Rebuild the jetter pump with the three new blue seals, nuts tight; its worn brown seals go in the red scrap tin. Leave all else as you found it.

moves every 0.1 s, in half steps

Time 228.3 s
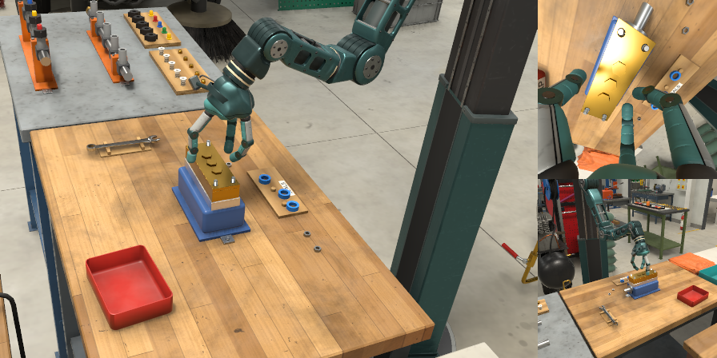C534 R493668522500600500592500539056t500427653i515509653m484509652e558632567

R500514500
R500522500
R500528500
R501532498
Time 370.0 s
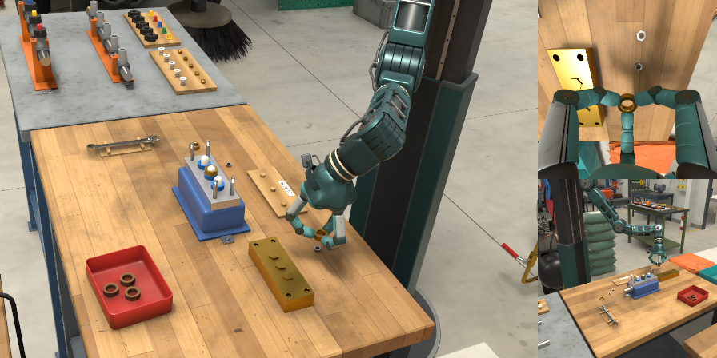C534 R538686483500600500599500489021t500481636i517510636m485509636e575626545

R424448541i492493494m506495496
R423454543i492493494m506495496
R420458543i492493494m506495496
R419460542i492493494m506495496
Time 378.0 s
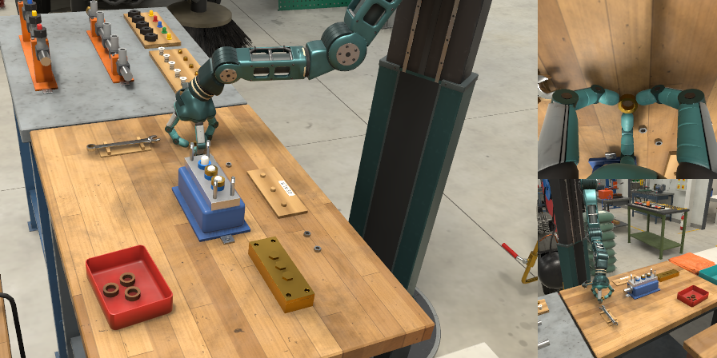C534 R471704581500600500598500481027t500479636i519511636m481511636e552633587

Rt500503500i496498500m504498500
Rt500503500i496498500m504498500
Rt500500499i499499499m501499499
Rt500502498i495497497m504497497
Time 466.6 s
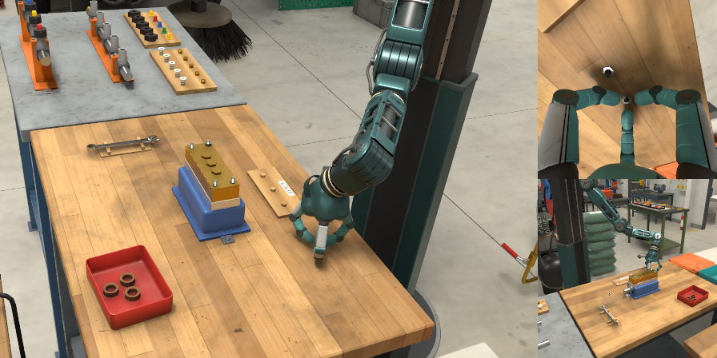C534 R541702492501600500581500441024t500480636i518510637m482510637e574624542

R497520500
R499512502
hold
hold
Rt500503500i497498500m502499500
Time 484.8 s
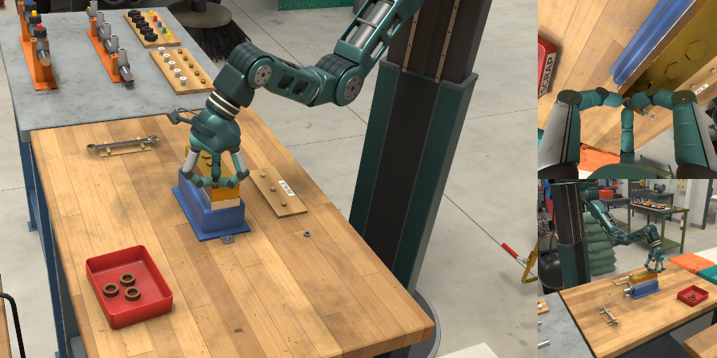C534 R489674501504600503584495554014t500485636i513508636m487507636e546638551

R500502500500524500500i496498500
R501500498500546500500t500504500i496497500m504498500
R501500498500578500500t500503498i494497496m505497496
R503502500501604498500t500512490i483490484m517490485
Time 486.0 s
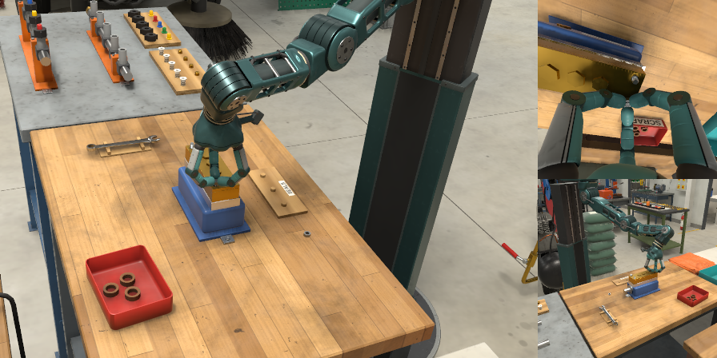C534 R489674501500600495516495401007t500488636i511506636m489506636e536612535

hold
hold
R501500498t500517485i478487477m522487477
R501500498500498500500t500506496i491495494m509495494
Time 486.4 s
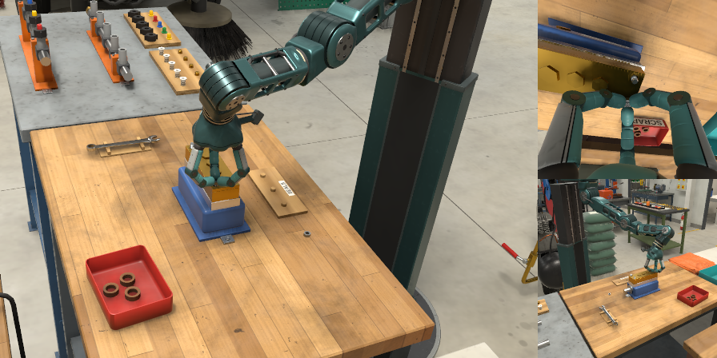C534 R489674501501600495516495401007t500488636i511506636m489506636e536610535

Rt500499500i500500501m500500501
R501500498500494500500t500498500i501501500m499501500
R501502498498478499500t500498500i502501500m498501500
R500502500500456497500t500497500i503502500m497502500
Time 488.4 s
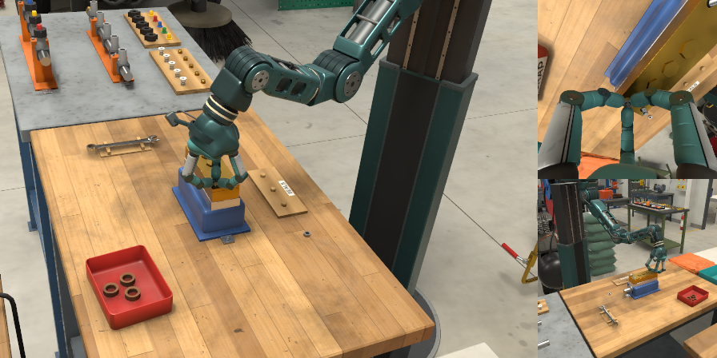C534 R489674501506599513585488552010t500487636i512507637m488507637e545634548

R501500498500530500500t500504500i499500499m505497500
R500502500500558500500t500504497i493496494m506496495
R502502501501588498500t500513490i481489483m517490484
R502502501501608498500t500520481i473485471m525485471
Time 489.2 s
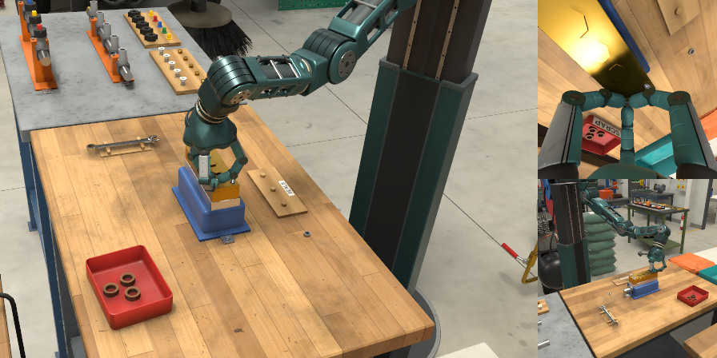C534 R489674501514599495565487425008t500488637i510506636m490506636e539620539

R502500501502618501500t500522478
R502500501500610500500
R502500501500568500500
R502500501500524500500
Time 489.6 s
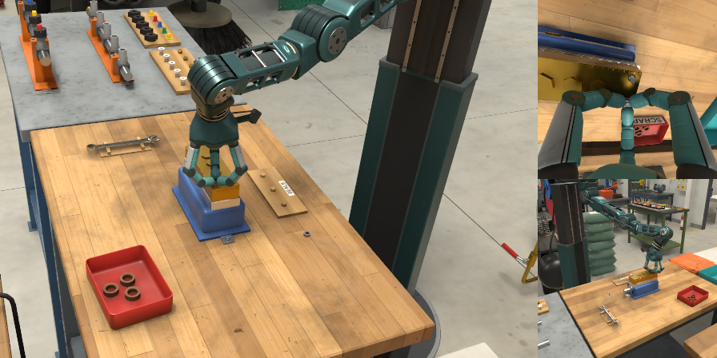C534 R489674501508599488507488401008t500488637i510506636m490506636e533608536

hold
hold
Rt500518484i477487478m523487477
R502500501500496500500t500507495i491495494m509495493
R502500501500494500500t500499500i500500501m500500501
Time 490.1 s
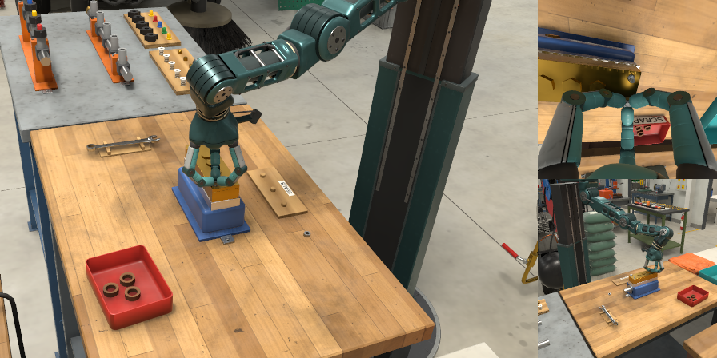C534 R489674501508599489507488401008t500488637i510506636m490506637e532607536

R502500501500490500500t500498500i501501500m499501500
R500502500500468500500t500497500i502501500m498501500
R500502497500440500500t500497500i503502500m498501499
R500502497497412500500t500497500i503502500m498501500
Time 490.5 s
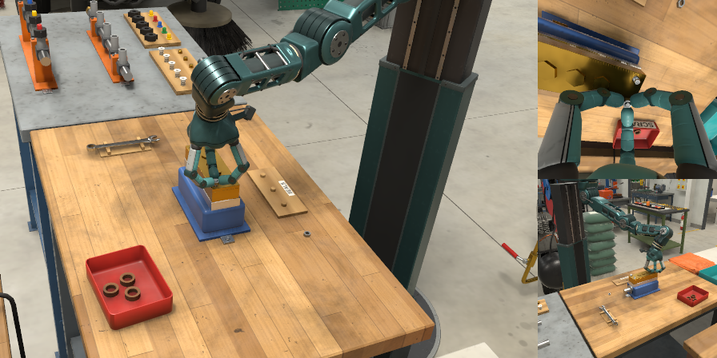C534 R489674501511599491530488406012t500485637i512507636m487507637e534611536

R500502497497392500500m498501500
R500500500499384502500
R500498500502382501500
R500500500502382501500
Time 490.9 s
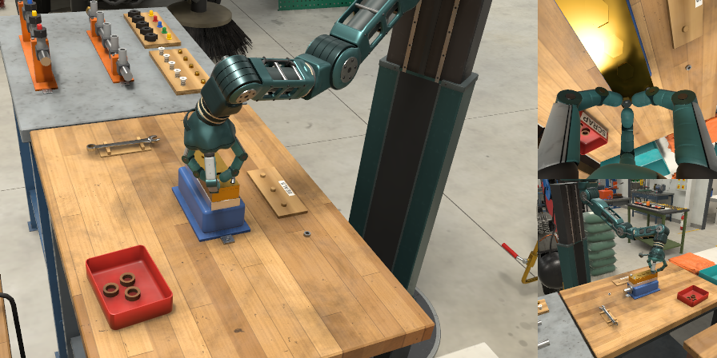C534 R489674501515599502591487460017t500483637i514508636m486508637e541625541

R501500498500382500500
R502500501500382500500t500501500
R502500501499390502500
R499500502499432502500
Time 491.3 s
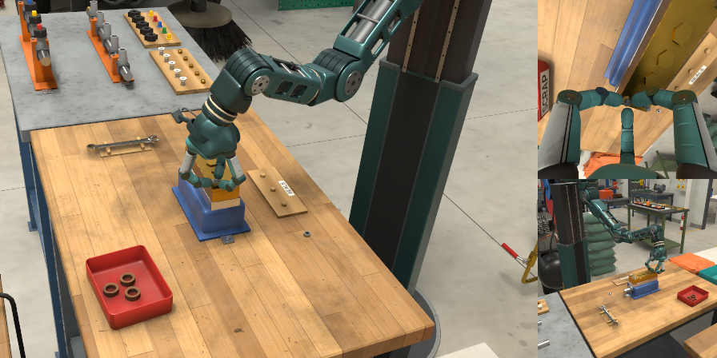C534 R489674501508599512589488544016t500484637i514508636m486508637e545633547

R499500502500476500500
hold
hold
R499500502500502500500t500503500i498499500m503498500
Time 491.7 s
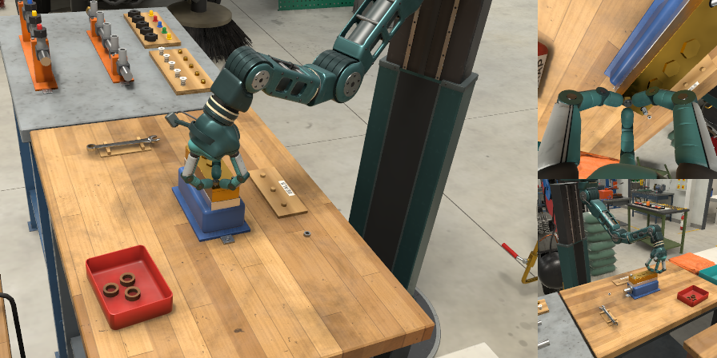C534 R489674501506599513584488554016t500484637i514508636m486508637e545634548

R499500502500508500500t500505500i496498500m505497500
R499500502500532500500t500505500i496498500
R500500500500558500500t500500499i496497500m505497500
R500502500500586500500t500504496i494497495m507496494
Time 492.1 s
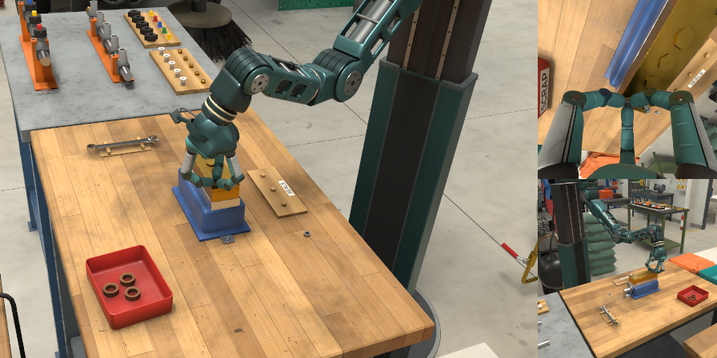C534 R489674501509599511594488533009t500487637i512507637m489506638e544633546

R500502500500608500500t500514489i483490484m518490483
R500502500500618500500t500521482i475485472m526485470
R500500500500618500500t500523480i473484470m528484467
R500500500500618500500
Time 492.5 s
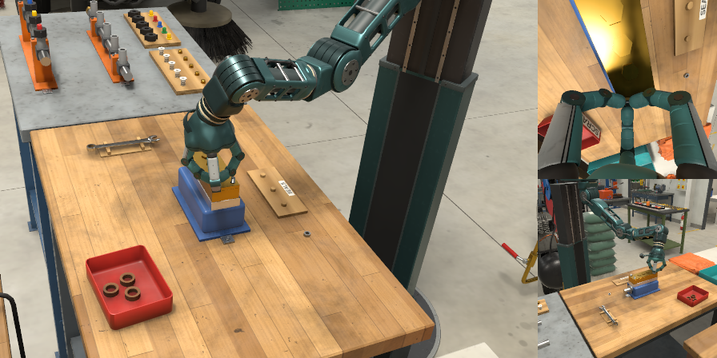C534 R489674501514599500586488451008t500488636i511506636m490506637e541624540

R500500500500618500500
R500500500500618500500t500523479
R502500501500610500500
R502500501501568498500
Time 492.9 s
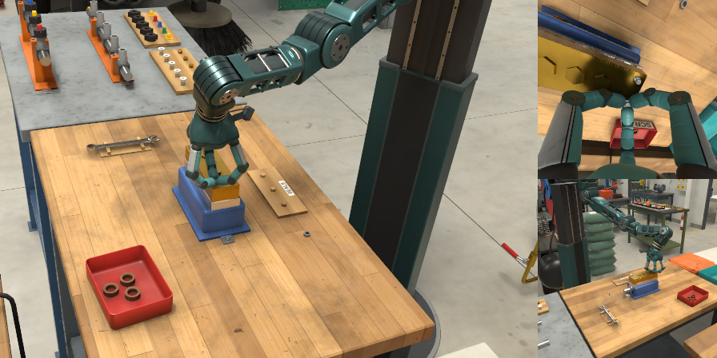C534 R489674501509599489518487402008t500488636i511506636m490506637e533610536

R502500501501524498500
hold
hold
Rt500518485i478487478m523486476
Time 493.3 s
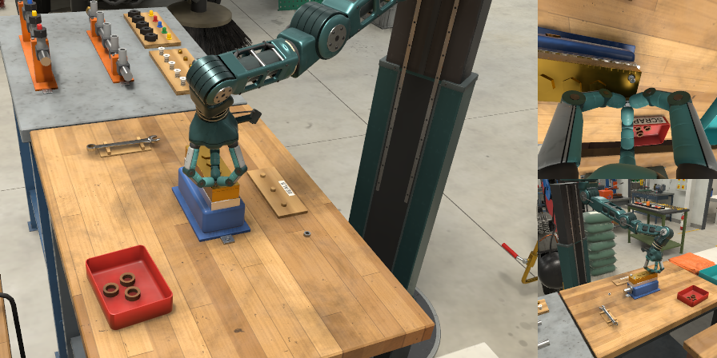C534 R489674501508599489507488401008t500488636i511506636m490506637e532606536

R502500501500496500500t500507495i491495494m509495493
R502500501499494502500t500499500i500500501m500500501
R500500500499490502500t500498500i501501500m499501500
R500502500500470500500t500497500i502501500m498501500
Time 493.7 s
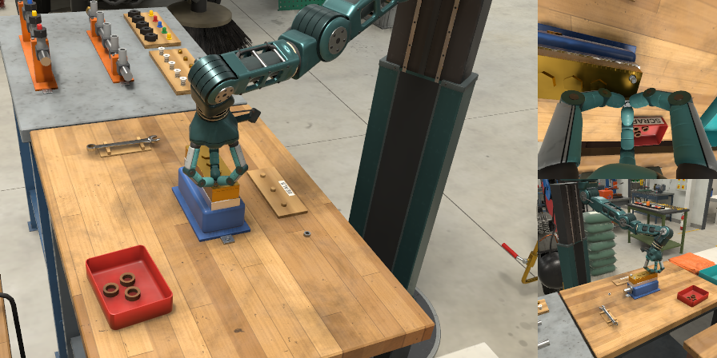C534 R489674501509599489513488402010t500486637i511506636m488507638e533608536

R500502500500442500500t500497500i503502500m498501499
R500502497499412502500m498501499
R500502497499392502500m498501500
R501500498500384503500m498501500
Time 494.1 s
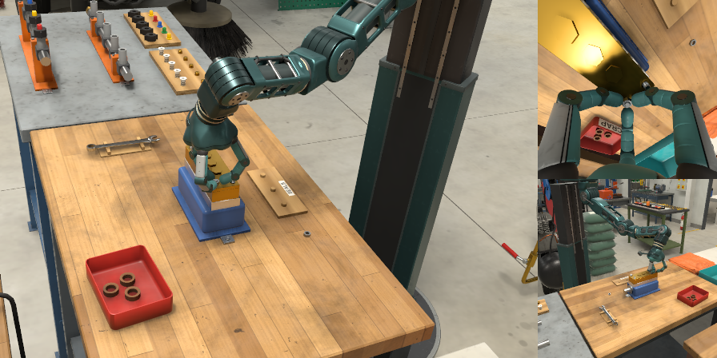C534 R489674501514599497573488433015t500484636i514508637m486508637e538619538

R500498500500382503500
R500500500500382503500
R500500500500382503500
R502500501499382502500m501500499
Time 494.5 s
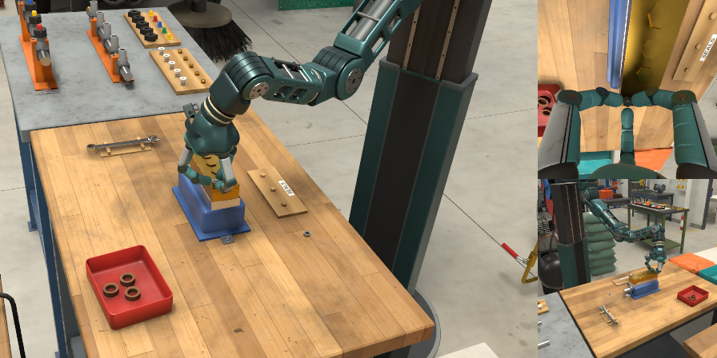C534 R489674501510599508598489515016t500484636i514508637m485509637e544631544

R500500503499390502500
R499500502499432502500
R499500502500476500500
hold
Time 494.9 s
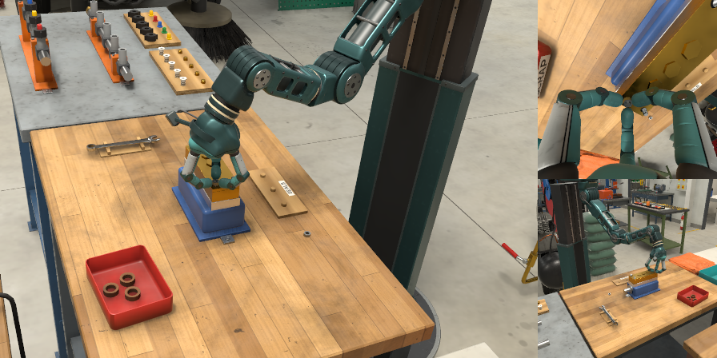C534 R489674501505599510584490554016t500484636i514508637m486508636e545635549

hold
Rt500503500i497499500m502499500
R502500501500506500500t500505500i496497500m504498500
R502500501500530500500t500505500m504498500
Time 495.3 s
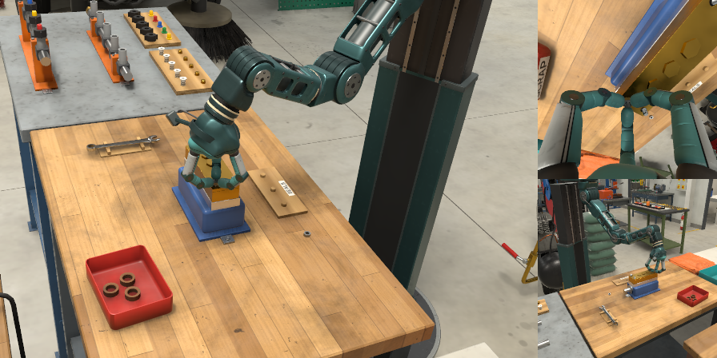C534 R489674501506599510586490550010t500487637i511507637m488507636e545635549

R500502500500556500500t500505500i500500499m504498500
R500502500500584500500t500501499i499499499m501500500
R502502501501606498500t500509492i487492489m512493490
R502502501501618498500t500517485i477486478m522487478
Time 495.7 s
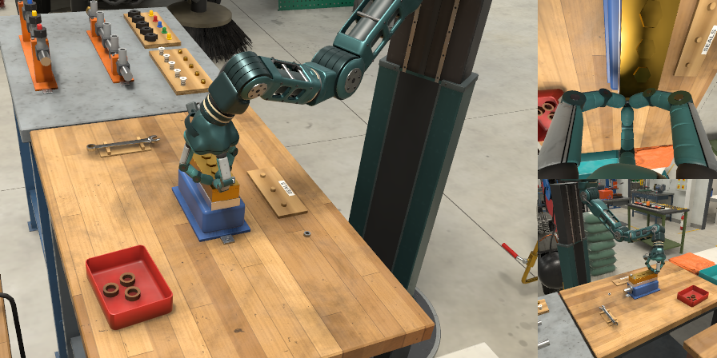C534 R489674501512599504598489484008t500488637i510506636m489506636e544630544

R500502500500618500500t500523478i472484468m527484468
R500500500502618501500i472484469
R500500500502618501500
R500500500500618500500
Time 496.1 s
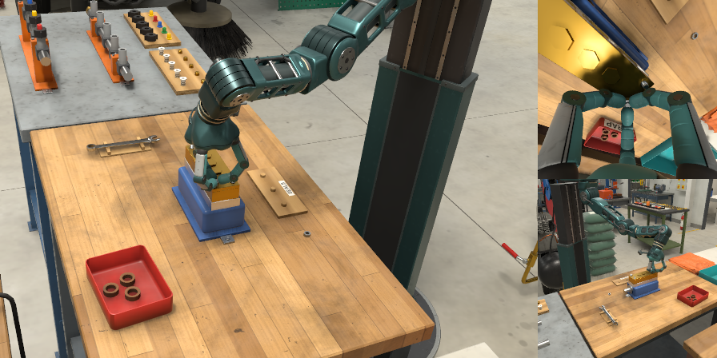C534 R489674501510599494549490413008t500488637i510506636m489506636e538618537

R500500500500610500500
R502500501500568500500
R502500501500524500500
hold
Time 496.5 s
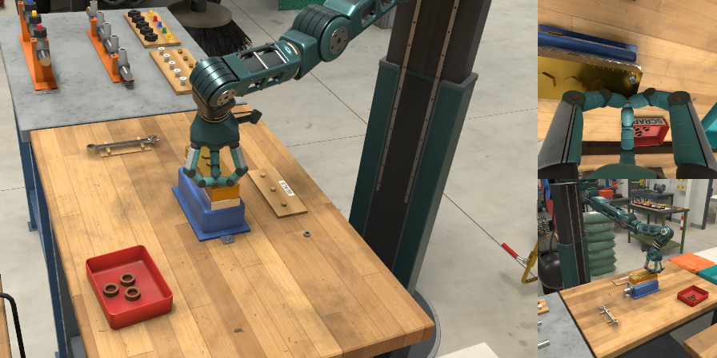C534 R489674501507599491509490401008t500488637i510506636m489506636e533607535

hold
R500500500500498500500t500518484i477487478m523487477
Rt500507495i491495494m509495493
R500500500500496500500t500499500i500500501m500500501
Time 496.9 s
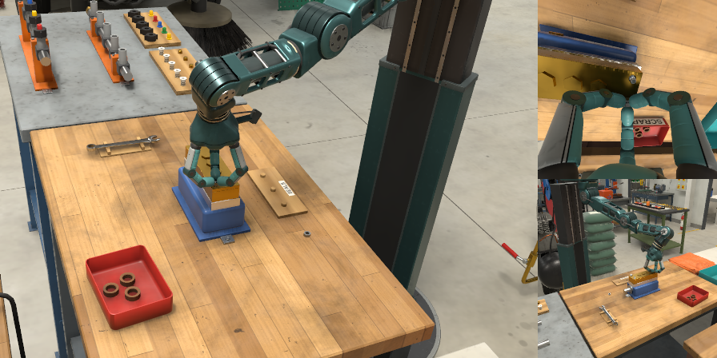C534 R489674501507599491510490401008t500488637i510506636m489506636e533606535

R500500500500492500500t500498500i501501500m499501500
R500502500500472500500t500498500i502501500m498501500
R500504500500446500500t500497500i503502500m497501500
R500502497499416502500t500497500m497502500
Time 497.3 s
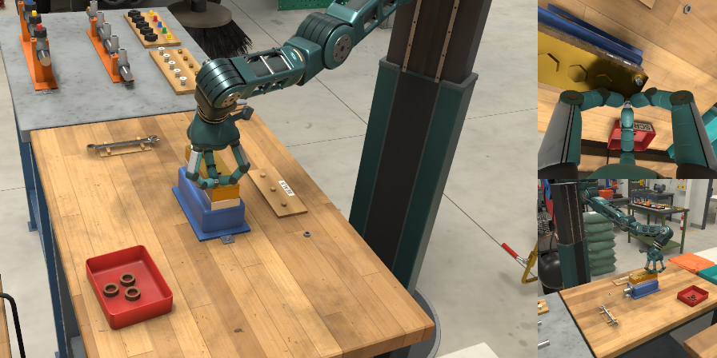C534 R489674501510599493539490408013t500485637i513507636m487507637e535611536

R500500497499394502500i502501500
R502500501500384500500
R502500501500382500500
R500500500500382500500
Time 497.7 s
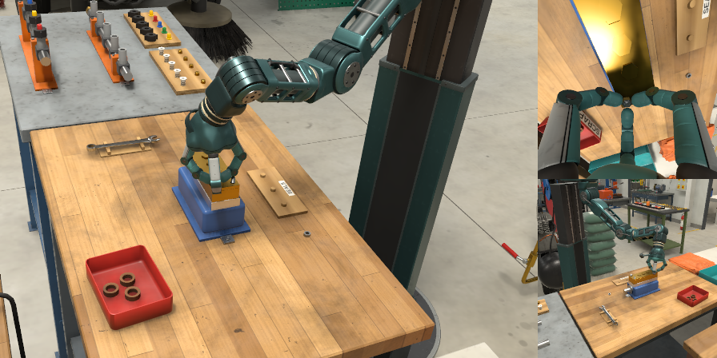C534 R489674501512599502595489471016t500483637i514508636m485508637e542626541

R500500500500382500500m501500500
R502500501500382500500
R502500501500390500500
R499500502499430502500
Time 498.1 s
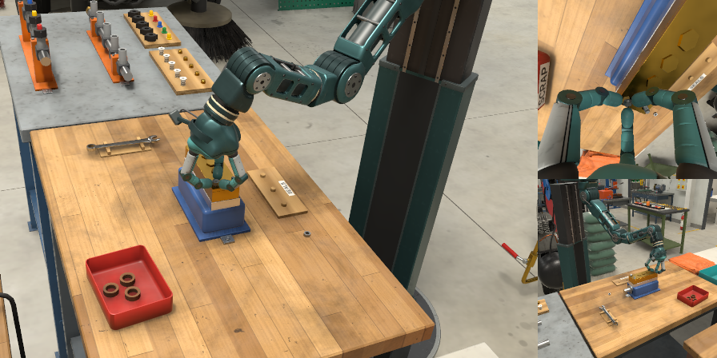C534 R489674501506599510586490550016t500483637i514508636m486508637e545634548

hold
hold
hold
Rt500505500i496498500m504497500
R500500500500506500500
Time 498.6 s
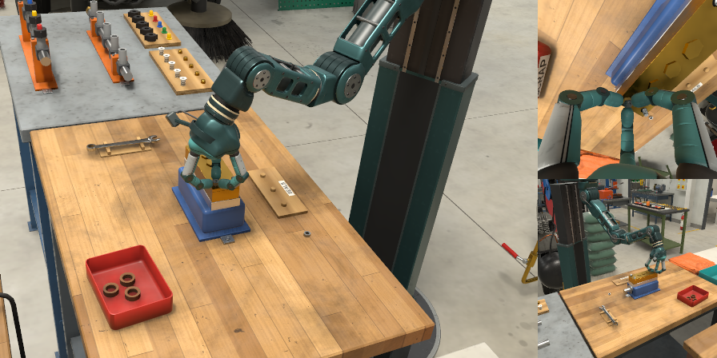C534 R489674501505599510584490553012t500486637i512507636m488507637e545635549

R499500502500530500500t500505500i496498500m505497500
R500500500501556498500t500500499i499500499m501499499
R500500500501584498500t500509492i488493490m512493489
R502502501500606500500t500517486i479488480m521488479
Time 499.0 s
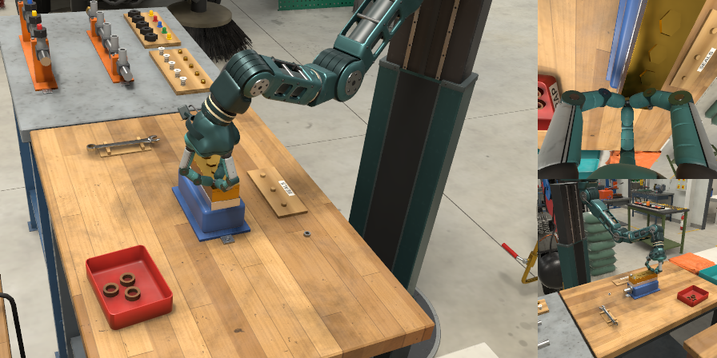C534 R489674501510599506599489506008t500487636i511506636m490506636e545632546

R500500500502616501500t500523479i473484469m527484468
R500500500502618501500i473484470
R500500500500618500500
R500500500500618500500
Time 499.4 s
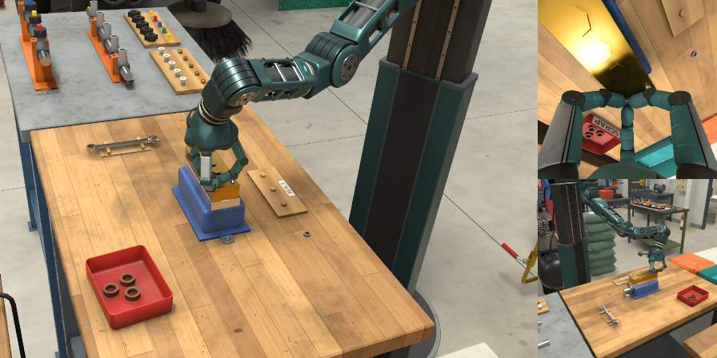C534 R489674501512599498575490435008t500488636i511506636m490506636e540622539

R500500500500618500500
R502500501500610500500
R500500503500568500500
R500498503501524498500
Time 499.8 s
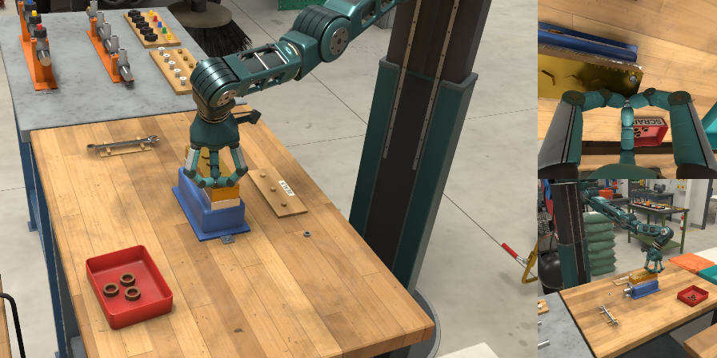C534 R489674501507599491510490401008t500488637i511506636m490506636e533608535

hold
hold
Rt500518485i478487479m522487478
R502500501499496502500t500507496i491495494m509495494
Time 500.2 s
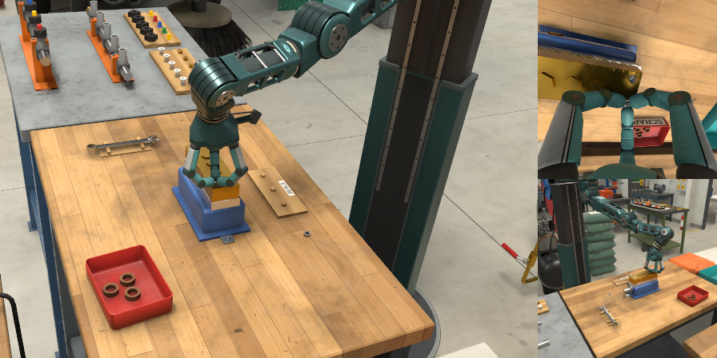C534 R489674501507599491509490401008t500488637i511506636m490506636e532606535

Rt500499500i500500501m500500501
R502500501500492500500t500498500i501501500m499501500
R500502500500470500500t500497500i502501500m498501500
R498502499500444500500t500497500i503502500m498501499
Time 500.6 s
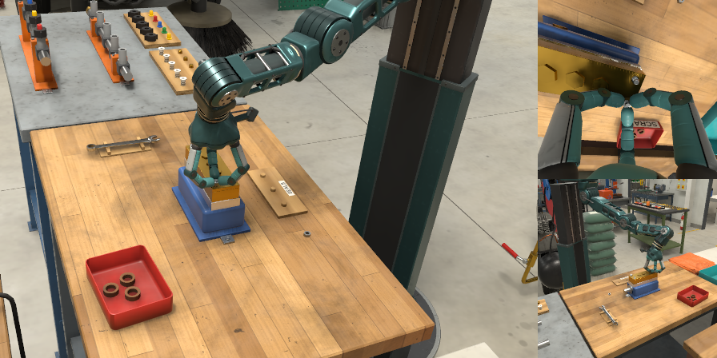C534 R489674501509599492525490404011t500485637i512507636m488507637e534608536

R500502497500416500500t500497500m498501499
R500500497499394502500
R500500500499384502500
R502500501500382500500
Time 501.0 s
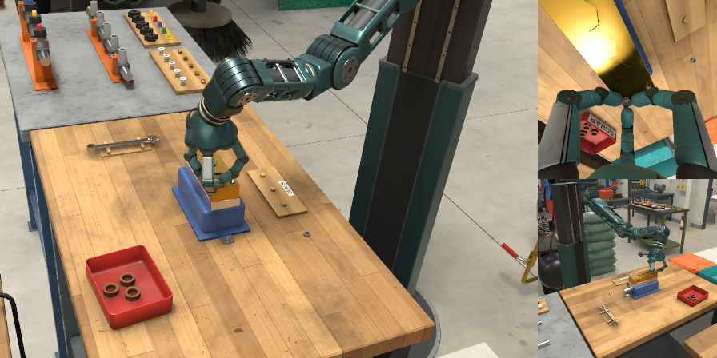C534 R489674501512599500586490450016t500483637i514508636m486508636e541623539

R502500501500382500500
R500500500500382500500t500501500
R500500500500382500500
R500500500500390500500
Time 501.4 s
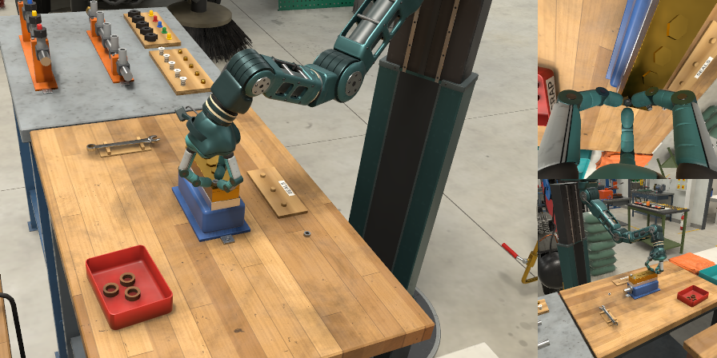C534 R489674501508599509593489536015t500484637i514508636m486508636e545633546

R499500502499432502500
R499500502499476502500
hold
hold
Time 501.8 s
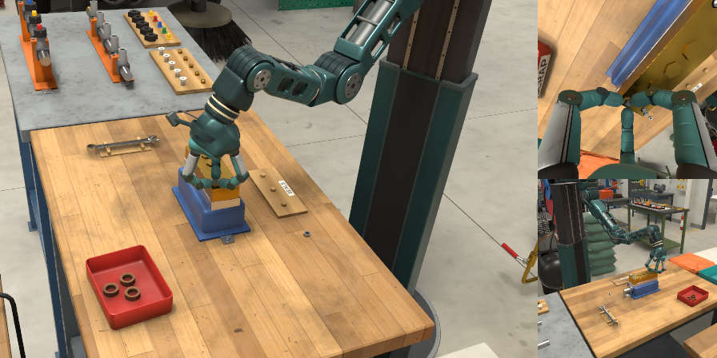C534 R489674501505599510584491554015t500484637i514508636m486508636e545635549

R500502503t500503499i498499500m502499500
R500502503501508498500t500505499i496498500m504498500
R502500501501532498500t500505500i496498500
R500500500500560500500t500499500i496497500m504498500
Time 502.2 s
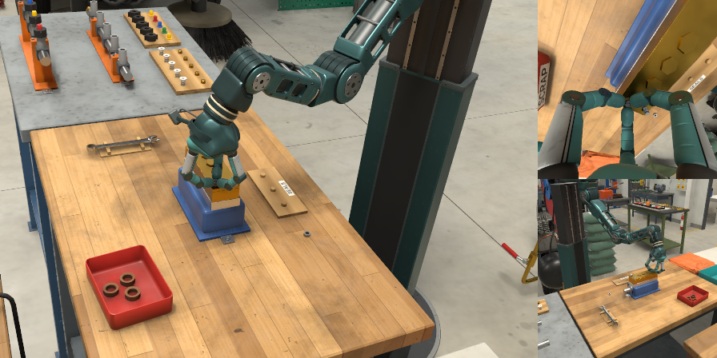C534 R489674501507599509591490539009t500487637i511506637m489507637e545635548

R500502500500588500500t500504496i494497495m506497495
R502502501500608500500t500513489i483490484m517490485
R500500500500616500500t500521482i475486472m525486472
R500500500500618500500t500523480i474485470m527484469
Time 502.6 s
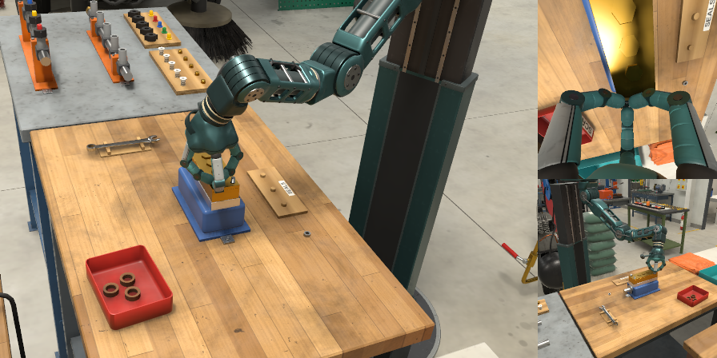C534 R489674501512599501591489461008t500487636i510506636m489506636e543628542

R500500500502618501500
R500500500502618501500
R500502500500618500500m527484468
R499500502500610500500
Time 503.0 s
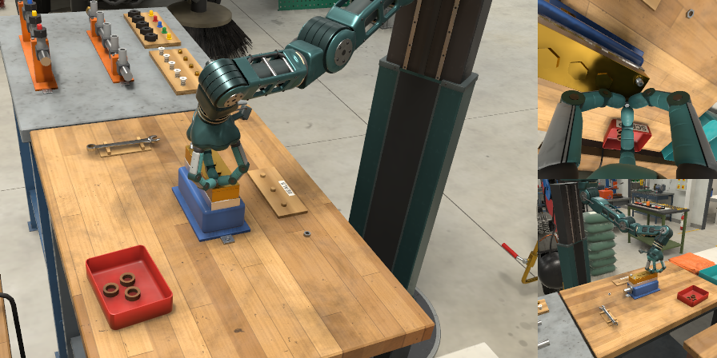C534 R489674501508599492528490404008t500487636i510506636m489506636e536613536

R500500503500568500500
R500500503500524500500
hold
R500500503500500500500
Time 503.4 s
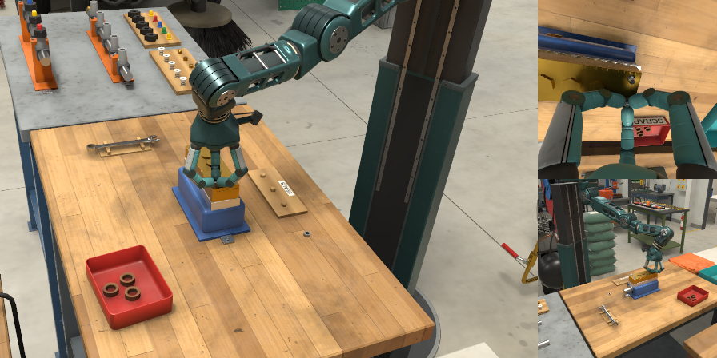C534 R489674501507599491507490401008t500487636i510506636m489506636e533607535

hold
hold
Rt500518485i479487479m522487477
R500500503500496500500t500507496i492495494m509495494
R500500503500494500500t500499500i500500501m500500501
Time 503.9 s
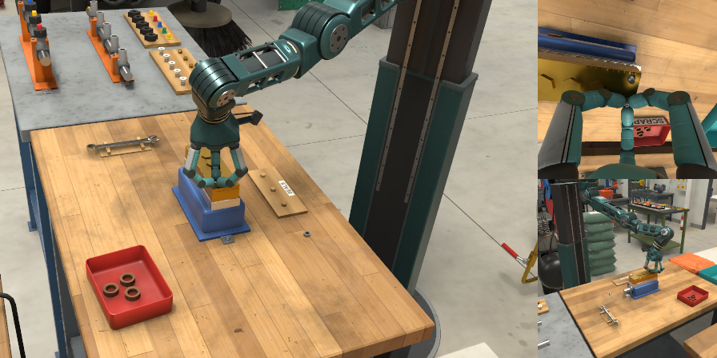C534 R489674501507599491508490401008t500487636i510506636m489506636e533606535

R500500503500490500500t500498500i501501500m499501500
R499502502498470499500t500497500i502501500m498501500
R500504500498444499500t500497500i503501499m498501499
R500502497497416500500m498501500
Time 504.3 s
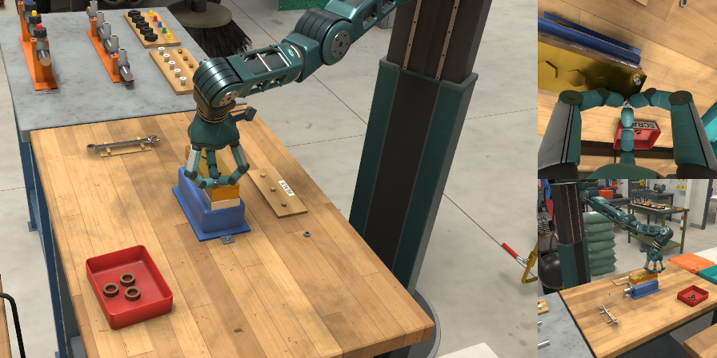C534 R489674501510599492530490405012t500485637i512507636m487507637e535611536

R500502497497392500500i502501500m498501500
R500500500500384500500
R500500500501382498500
R502500501501382498500
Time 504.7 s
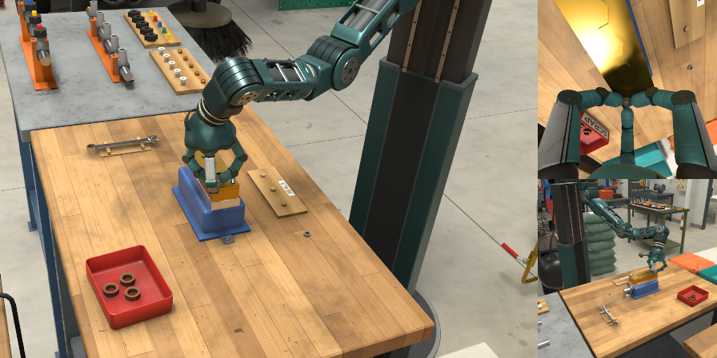C534 R489674501514599502591488459015t500484636i513508636m486508637e541625541

R500500500500382500500
R500500500500382500500
R500500500501390498500
R499500502500432500500
